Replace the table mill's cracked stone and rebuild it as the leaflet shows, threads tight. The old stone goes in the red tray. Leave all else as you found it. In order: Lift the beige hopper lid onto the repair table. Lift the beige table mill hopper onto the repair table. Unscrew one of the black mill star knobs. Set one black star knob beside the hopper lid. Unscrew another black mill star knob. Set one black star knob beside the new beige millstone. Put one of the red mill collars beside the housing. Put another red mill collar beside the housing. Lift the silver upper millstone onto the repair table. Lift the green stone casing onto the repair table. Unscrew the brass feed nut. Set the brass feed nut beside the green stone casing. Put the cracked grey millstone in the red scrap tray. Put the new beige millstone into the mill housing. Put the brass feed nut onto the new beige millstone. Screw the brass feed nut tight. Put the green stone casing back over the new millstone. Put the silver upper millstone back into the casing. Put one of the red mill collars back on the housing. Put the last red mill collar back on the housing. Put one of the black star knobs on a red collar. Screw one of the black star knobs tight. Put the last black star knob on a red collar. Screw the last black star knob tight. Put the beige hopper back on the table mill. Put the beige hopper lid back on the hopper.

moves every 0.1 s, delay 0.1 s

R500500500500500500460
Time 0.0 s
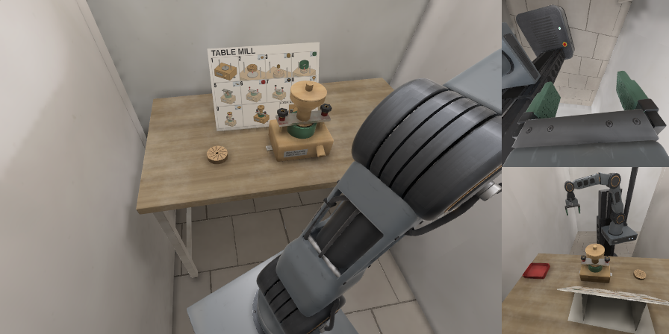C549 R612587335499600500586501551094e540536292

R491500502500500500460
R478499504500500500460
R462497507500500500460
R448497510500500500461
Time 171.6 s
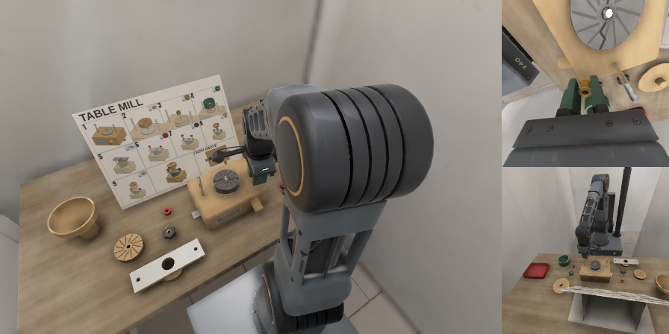C549 R506634356499600500488500599019e519534289

R523511497500550499500
R523511497500550500500
R523511497500550500500
R523510497500550500500
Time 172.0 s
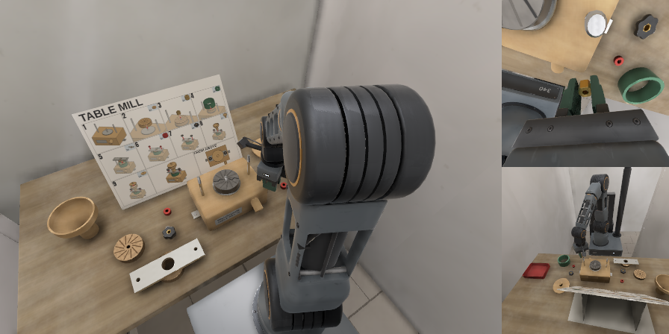C549 R517639355500600500560500580019e520534291

R522511497500549500500
R522511497500547500500
R522512498500545500500
R520515498500544499500
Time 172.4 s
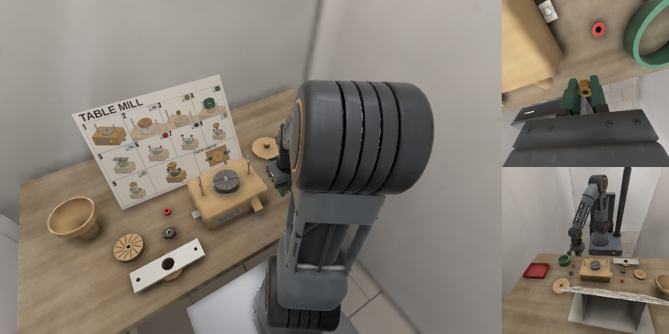C549 R526644354499600500598501520019e522535294

R517520498500535499500
R514527498500520500500
R510529499500509500500
R505526500
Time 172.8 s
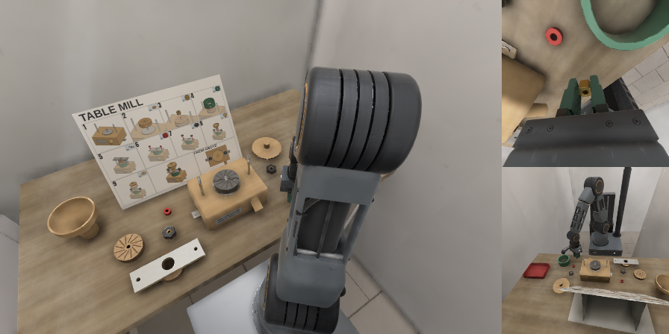C549 R533655353500600500599500484019e525537304

R501519499
R500513499
R500507500
R499503500
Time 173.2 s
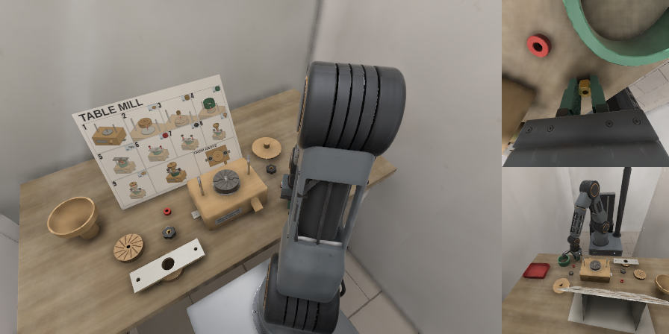C549 R533662353500600500599500484019e526539310

hold
R500500500
hold
R500500500
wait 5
R500500500500500500540
R500500500500500500540
R500500500500500500540
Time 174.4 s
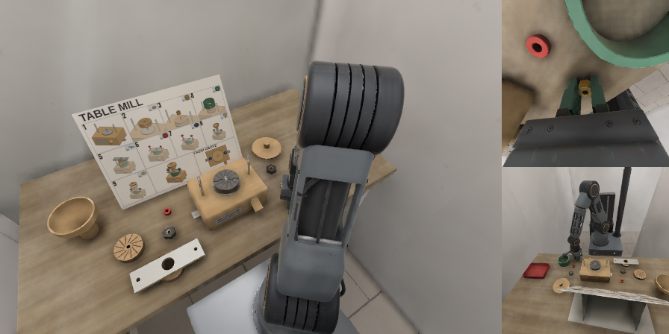C549 R533662353500600500599500484019e526539310

R500500500500500500540
R500500500500500500540
R500500500500500500540
R500500500500500500540
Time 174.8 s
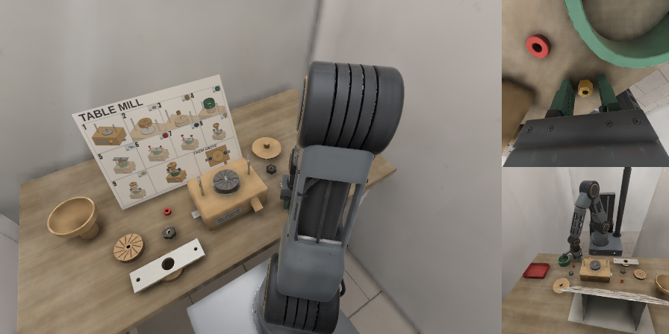C549 R533662353500600500599500484050e526539310

R500500500500500500535
hold
hold
hold
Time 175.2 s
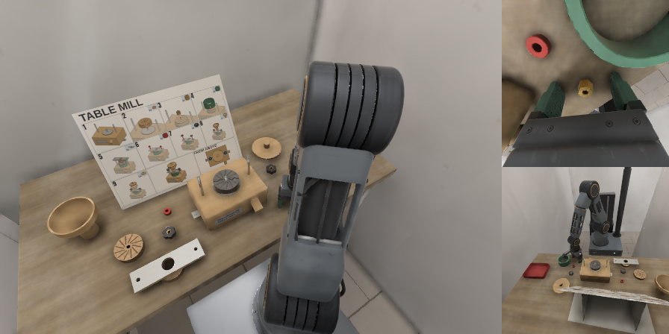C549 R533662353500600500599500484089e526539310

hold
R500499500
R500490500
R500478500
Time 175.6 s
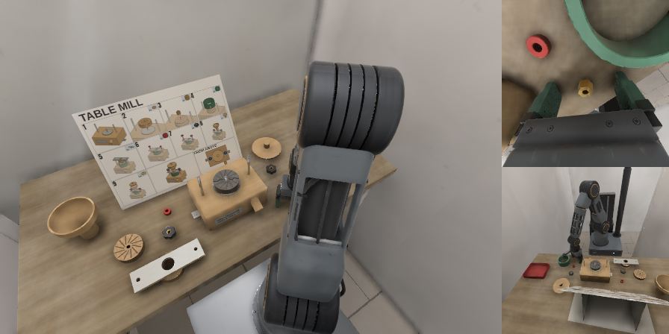C549 R533660353500600500599500484089e526539308

R500465500
R498456501500499500500
R487454502500495500500
R474456503500491500500
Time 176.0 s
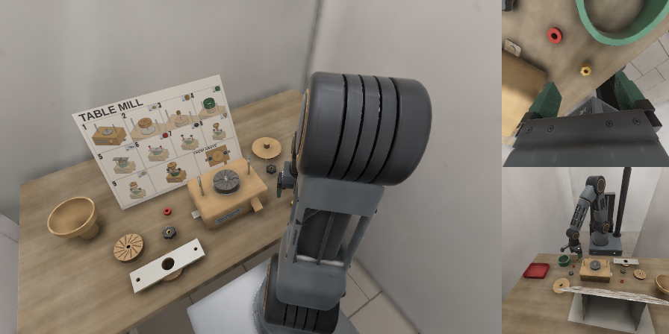C549 R530643354500600500599500487089e522534292

R460462505500485500500
R450468506499479500500
R446472507499476500500
R445473507500476501500
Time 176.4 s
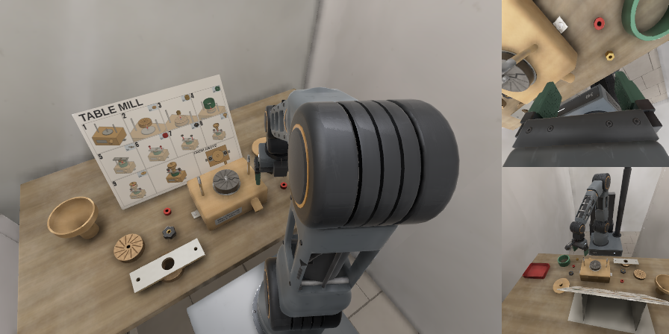C549 R511628356501600500599499515089e521533284

R445472507500476501500
R445474507500477501500
R451490506499482501500
R460508505499487501500
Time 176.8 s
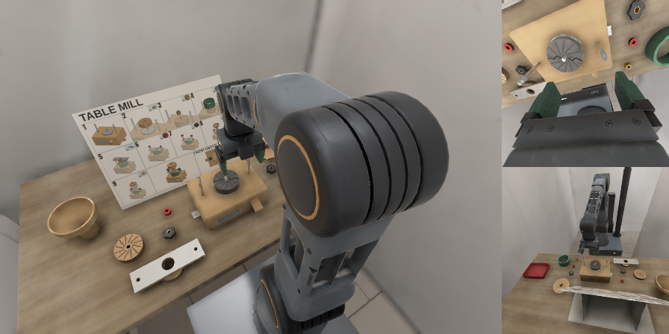C549 R488618358500600500589500546089e518534287

R476525504500493501500
R490535502
R498537500500499500500
R500534500
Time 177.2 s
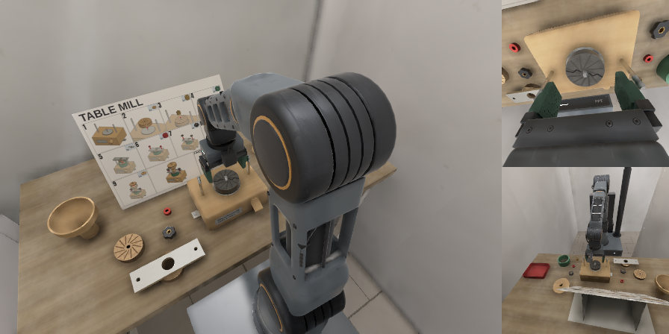C549 R482631359500600500586500552089e513535295

R500527500
R500519500
R500511500
hold
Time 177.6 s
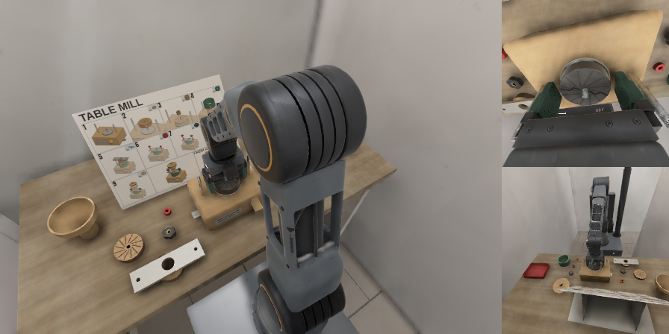C549 R482640359500600500585500552089e511537300

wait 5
R500500500500500500460
R500500500500500500460
R500500500500500500460
R500500500500500500460
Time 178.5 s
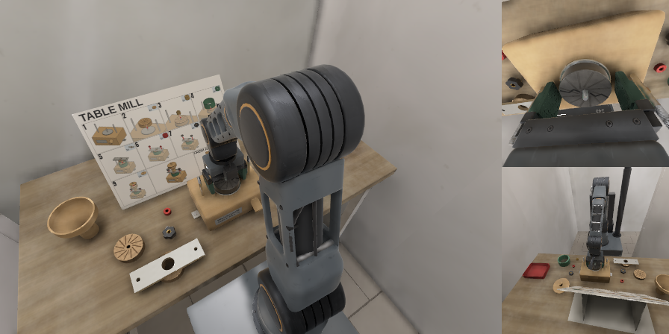C549 R482640359500600500585500552082e511537300

R500500500500500500460
R500500500500500500490
R500497500500500500490
R500490500500500500490
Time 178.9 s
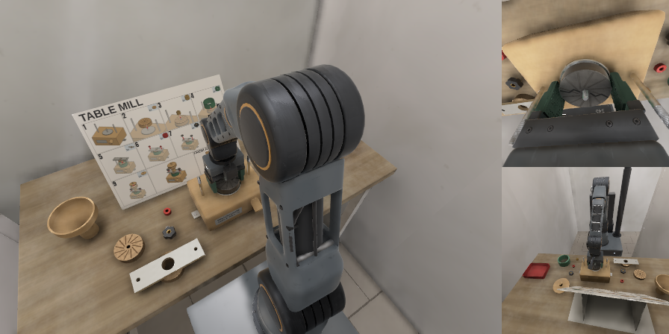C549 R482640359500600500585500552075e511536300

R500480500
R500469500
R500461500
R500455500
